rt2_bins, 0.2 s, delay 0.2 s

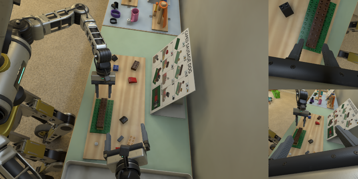R 492 -205 314, -2 95 -33, 92 14 36, 110. L 399 82 92, 1 -43 -90, -100 -2 0, 48. Base. Camera 445 -466 947, 10 56 -82, 99 -3 11

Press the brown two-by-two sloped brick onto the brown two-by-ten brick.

0 128 128 128 128 128 128 0 130 166 135 130 128 137 144 128 128 128
